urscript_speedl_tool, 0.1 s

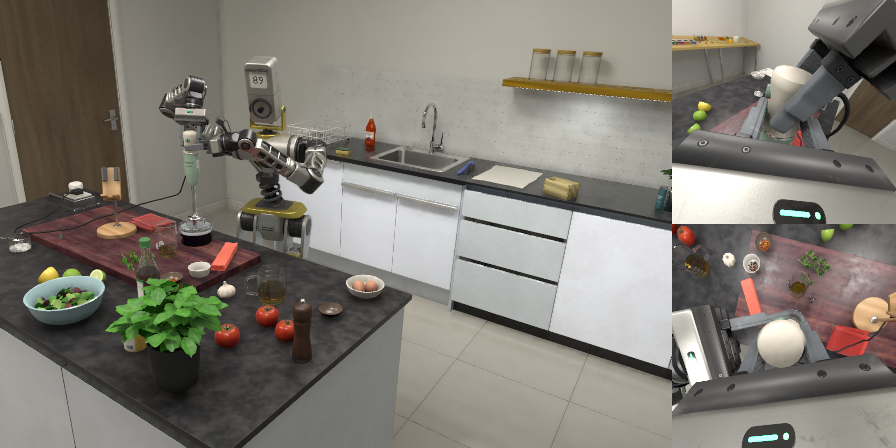R -504 425 1867, -4 92 -40, -99 0 10, 44. L -503 435 1870, -98 15 10, 11 -1 99, 44. Base. Camera 831, 1 36 93, 100 -3 0

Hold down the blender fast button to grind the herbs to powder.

speedl(in_tool([0.000, 0.000, 0.000, 0.00, 0.00, 0.00]), a=5) # right
rq_move(176) # right
speedl(in_tool([0.000, 0.000, 0.000, 0.00, 0.00, 0.00]), a=5) # left
rq_move(174) # left
set_base([0.000, 0.000, 0.00])
